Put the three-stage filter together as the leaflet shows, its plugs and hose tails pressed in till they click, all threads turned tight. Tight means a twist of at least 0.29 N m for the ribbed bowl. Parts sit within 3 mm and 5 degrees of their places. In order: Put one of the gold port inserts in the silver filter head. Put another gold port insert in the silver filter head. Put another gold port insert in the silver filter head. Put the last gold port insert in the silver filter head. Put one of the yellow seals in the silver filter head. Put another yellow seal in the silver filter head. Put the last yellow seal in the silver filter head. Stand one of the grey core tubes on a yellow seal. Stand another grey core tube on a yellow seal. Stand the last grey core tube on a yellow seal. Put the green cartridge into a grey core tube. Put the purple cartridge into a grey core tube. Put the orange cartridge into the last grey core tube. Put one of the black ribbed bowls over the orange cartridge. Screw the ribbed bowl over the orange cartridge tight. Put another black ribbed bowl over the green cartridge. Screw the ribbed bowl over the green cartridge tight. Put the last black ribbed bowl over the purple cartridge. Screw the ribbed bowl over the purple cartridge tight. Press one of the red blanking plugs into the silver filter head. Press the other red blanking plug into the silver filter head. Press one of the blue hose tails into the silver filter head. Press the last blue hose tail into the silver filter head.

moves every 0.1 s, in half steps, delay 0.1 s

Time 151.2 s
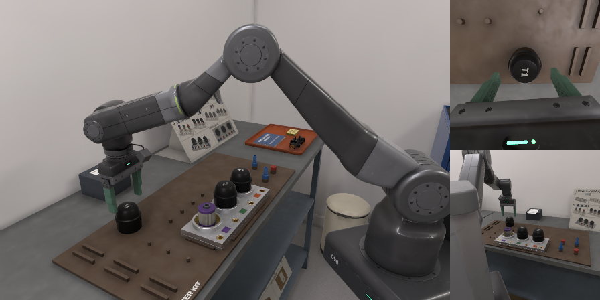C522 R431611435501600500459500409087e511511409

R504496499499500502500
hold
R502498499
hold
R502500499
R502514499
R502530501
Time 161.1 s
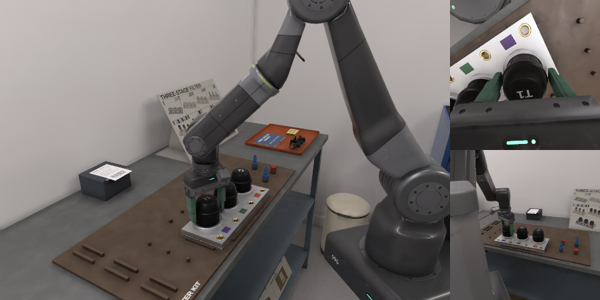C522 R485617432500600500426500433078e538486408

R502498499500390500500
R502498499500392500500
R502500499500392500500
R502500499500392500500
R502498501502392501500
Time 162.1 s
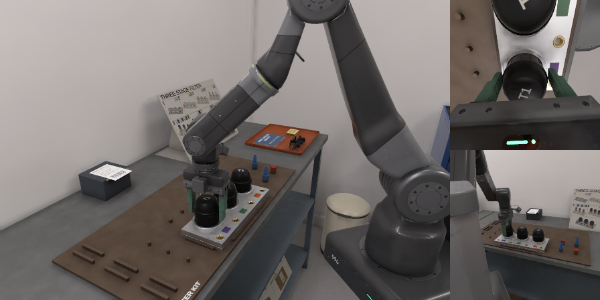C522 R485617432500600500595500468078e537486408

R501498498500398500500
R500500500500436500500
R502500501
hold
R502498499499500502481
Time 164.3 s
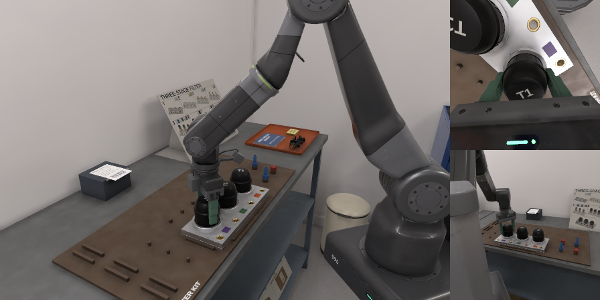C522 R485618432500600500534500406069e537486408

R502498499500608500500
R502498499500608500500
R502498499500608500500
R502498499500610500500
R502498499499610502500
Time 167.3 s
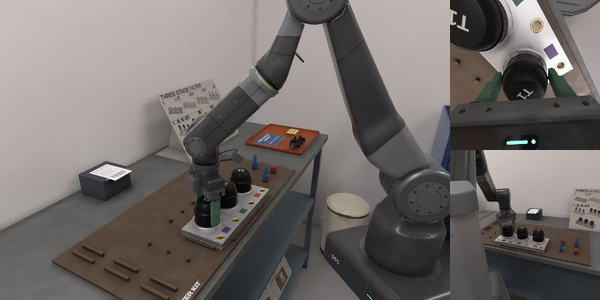C522 R485618432500600500559500419078e537486408

R502498501500392500500
R502498501500392500500
R502498499500392500500
R502498499500398500500
R502498499500438500500
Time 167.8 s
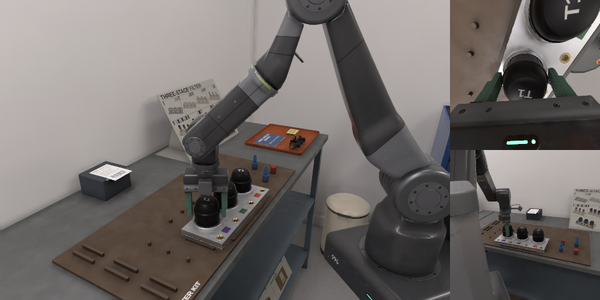C522 R485618432500600500600500509078e537487408

R502500499499480502500
hold
R502498501502500501480
hold
R502498499500500500500
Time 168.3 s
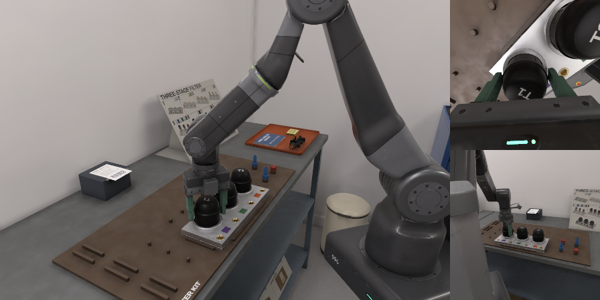C522 R485618432500600500593500537078e537486408

hold
hold
hold
R502498499500546500500
R502498499500590500500
R502498499500604500500
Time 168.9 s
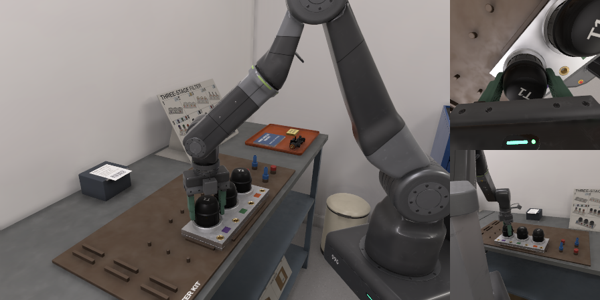C522 R485618432500600500597500523070e537486408

R502498499500606500500
R502498499500606500500
R502498499500606500500
R502498499500606500500
R502498499499606502500
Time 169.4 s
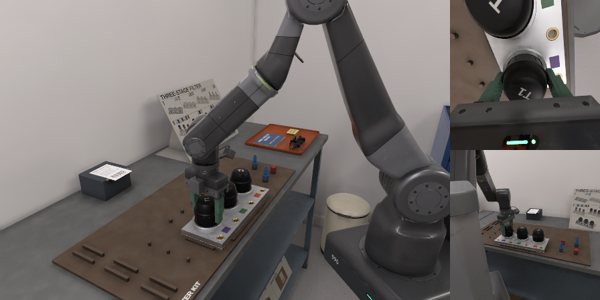C522 R485618432500600500571500430070e537487408

R502498499499608502500
R502498499500608500500
R502500499500606500500
R502500499500606500500
R502498499500606500500
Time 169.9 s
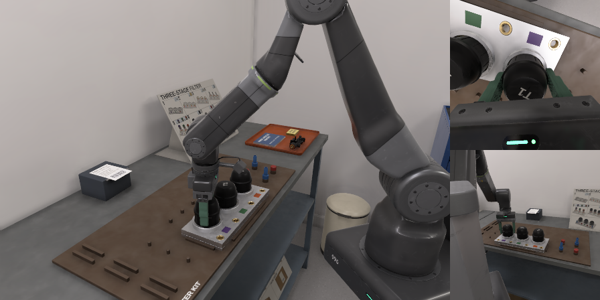C522 R485618432500600500477500403070e537487408

R502498499500606500500
R502498499500606500500
R502498499500606500500
R502498499500606500500
R502498499500606500500
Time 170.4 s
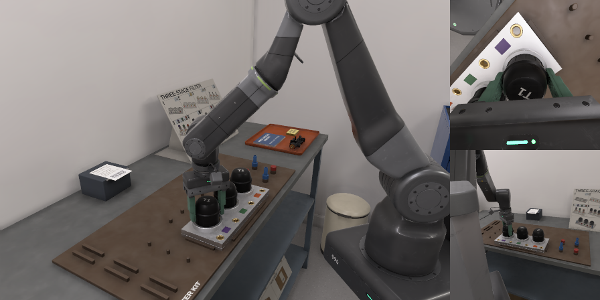C522 R485619432500600500405500468070e537487408

R502498499500606500500
R502498499500604500500
R502498499500588500500
R502498499500568500500
R502498499500554500500
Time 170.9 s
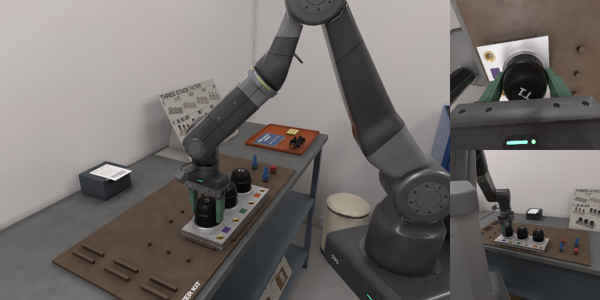C522 R485619432500600500420500559070e536487408

R502498499500546500500
R502498499500528500500
hold
hold
R502498499499508502511
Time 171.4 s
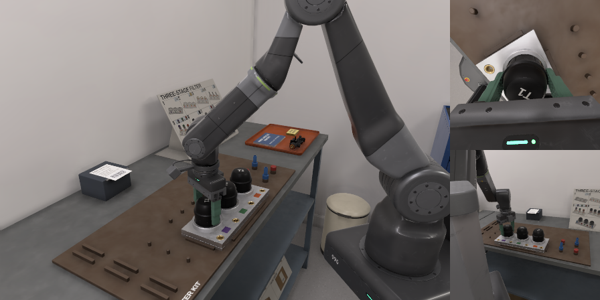C522 R485619432500600500441500580070e536487408

hold
R502498499502508501500
hold
hold
hold
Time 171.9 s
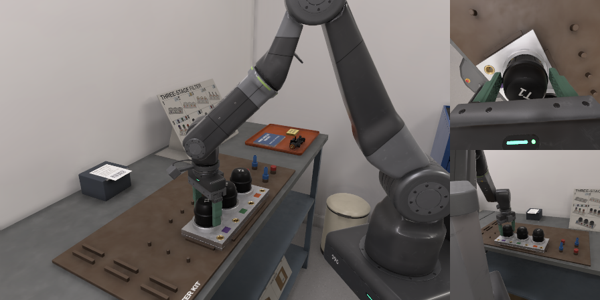C522 R485619432500600500442500582081e537487408

R502494501500502500500
R502472501
R502444501500498500500
R507412504500490500500
R514392510500482500460
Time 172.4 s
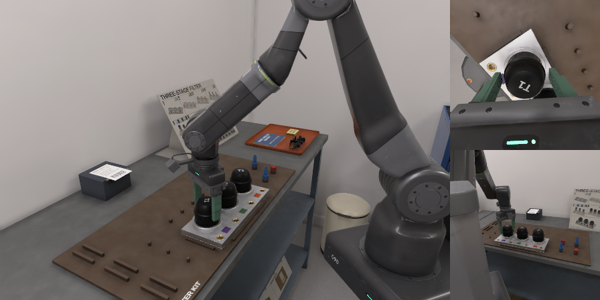C522 R485613432500600500443500582081e541484407

R530396533500474500460
R546414557500470500460
R559448579500470500500
R565476593501470498466
R563502603501468498500
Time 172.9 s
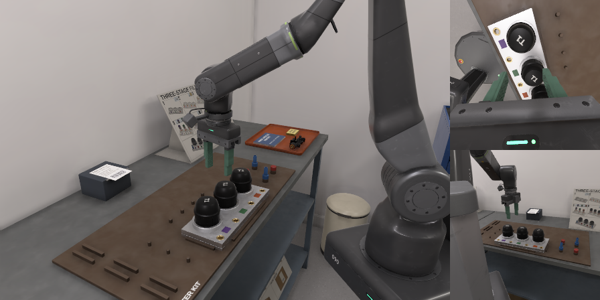C522 R495589444499600500425500566048e560475409

R558516606500468500500
R549528605502470501500
R542534608502470499500
R538538610502468499500
R531540611502468501500
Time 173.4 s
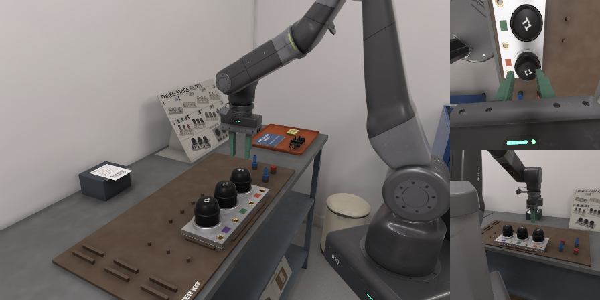C522 R509593473500600499409500541036e560477422

R525544609502470501500
R520550607502470499500
R514566597502468499500
R508578583502470501500
R503576555502476501500
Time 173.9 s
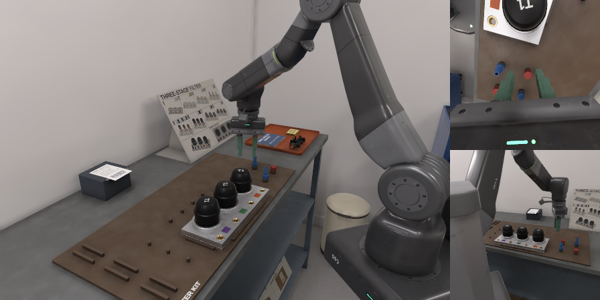C522 R516607503500600499401500512036e553488443

R501562525502482501500
R500536506502490501500
hold
hold
hold
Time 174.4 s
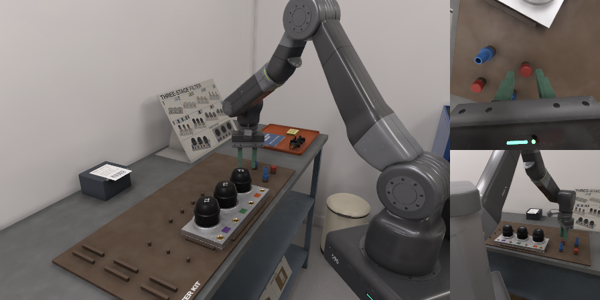C522 R516620511500600500400500498036e548496453

hold
hold
R499500498
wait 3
R501516498
R500532500
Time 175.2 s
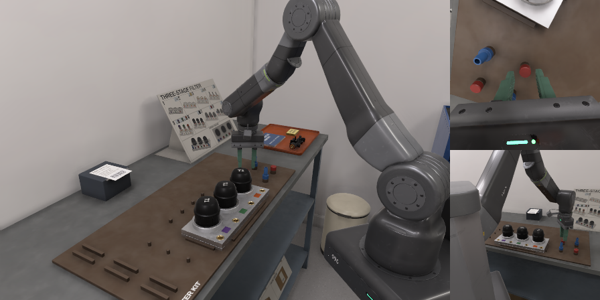C522 R516621511499600500400499498036e547496452

R500526500
R501512498
hold
hold
R501498498500500500474
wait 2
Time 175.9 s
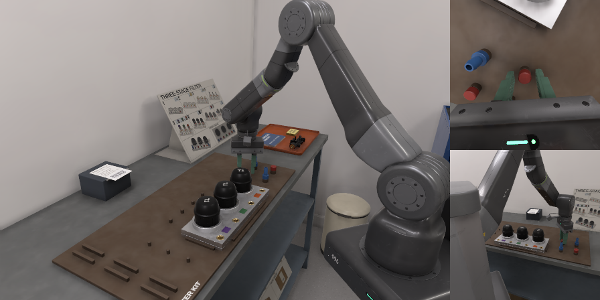C522 R516626511500600500400500498036e545499455

hold
hold
hold
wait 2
R502472499500496500500
R508446494500490500500
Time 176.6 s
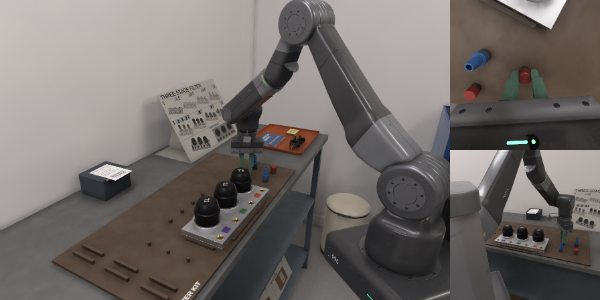C522 R516626511500600500400500498021e545499455

R528430473500476500500
R548428449500460500500
R558442427500454500500
R559464409501452498500
R544484396501452498500
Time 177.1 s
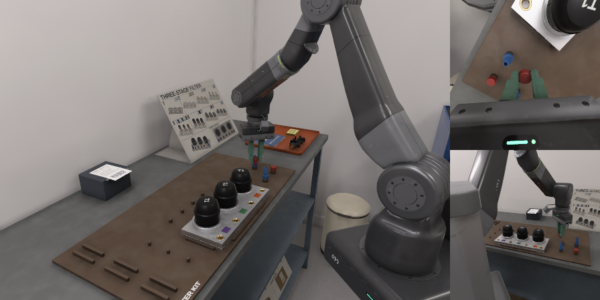C522 R525609501499600500404499471021e557486442

R521494388498452499500
R493502386498452499500
R467508389500452500500
R447520400500454500500
R440534417498456499500
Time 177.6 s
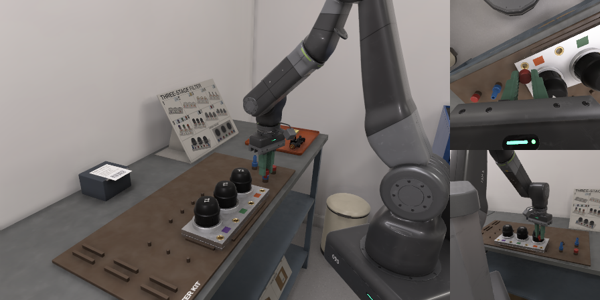C522 R527608471500600501428500431021e562477424

R452544443498462499500
R471546469499472502500
R489528489499486502500
R497508495
R501500498
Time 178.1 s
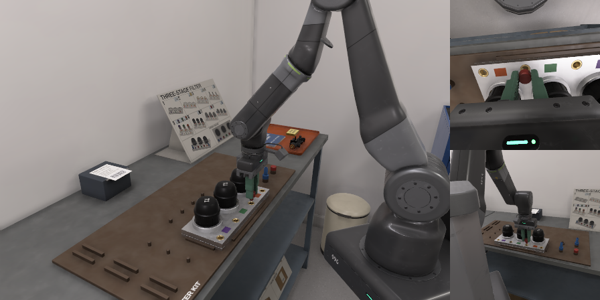C522 R517618458500600500451500413021e551481422

hold
hold
hold
R502504499
R502512499
R500514500
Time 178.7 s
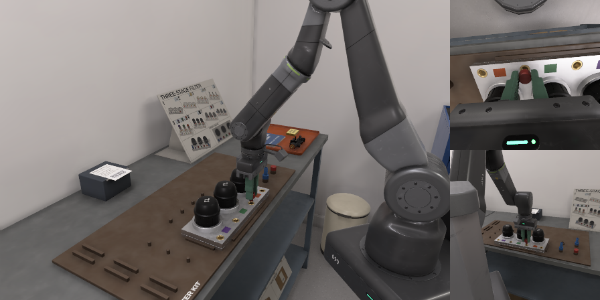C522 R517619458500600500451500413021e550481422

R500510500
R502510499
R502514499
R501516498
R501516498
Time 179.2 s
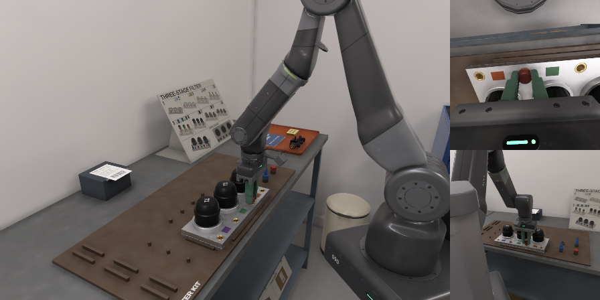C522 R516622458500600500451500413021e548483424

R501516498
R501518498
hold
hold
R501506498
R501502498
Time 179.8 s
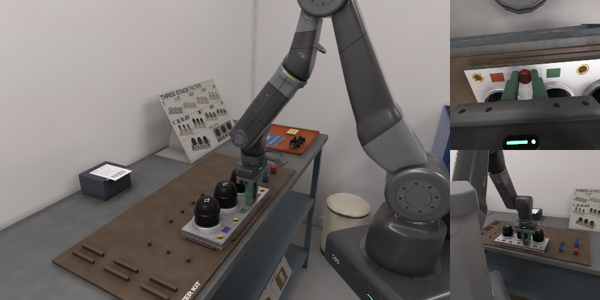C522 R516624458500600500451500413021e546484424

R501498498
R501496498
hold
hold
R501496498500500500514
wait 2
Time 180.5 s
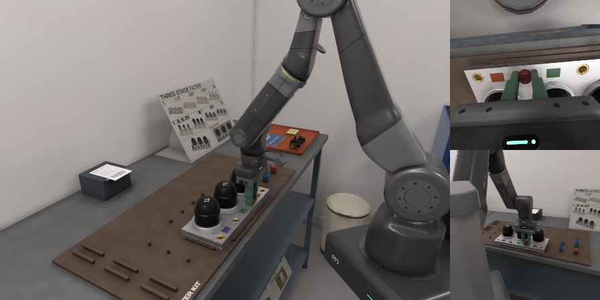C522 R516623458500600500451500413021e547484424

hold
hold
hold
R502484499
R504458501
R518438516
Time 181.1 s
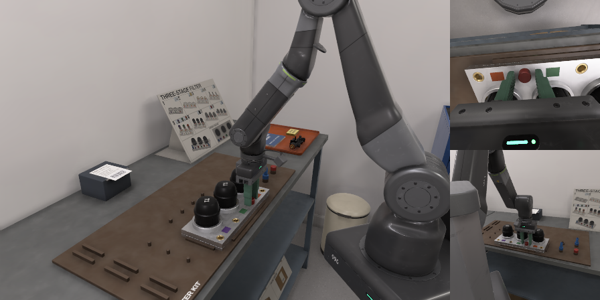C522 R516622458500600500451500413035e548483423

R542430541
R560444567
R569472586
R566496599
R560510606
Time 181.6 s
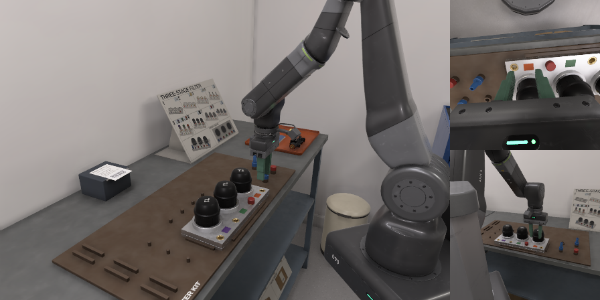C522 R528607471499600500451500413035e563477425

R548516611
R538516615
R528520616
R517528617
R508536598
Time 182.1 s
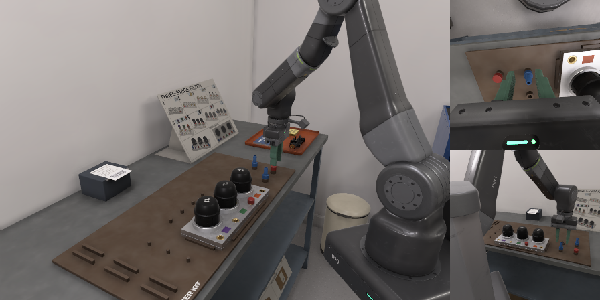C522 R540611502500600499451499413035e563484444

R503546563
R500538531
R499518510
hold
R501500498
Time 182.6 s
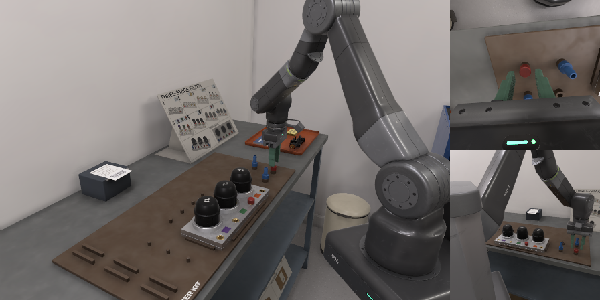C522 R541620518500600500451500413035e560493458

hold
R501508498
R499524498
R499530498
R501520498
